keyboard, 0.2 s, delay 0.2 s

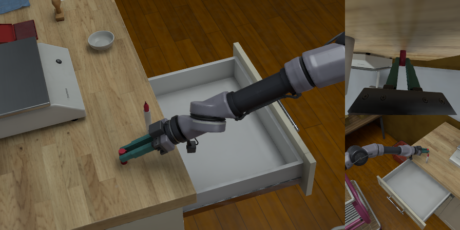R -202 1091 983, -89 45 -3, 4 0 -100, 17. Camera 2034, -5 70 71, 100 7 0

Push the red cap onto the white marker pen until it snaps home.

> d1 r6 w1 x17
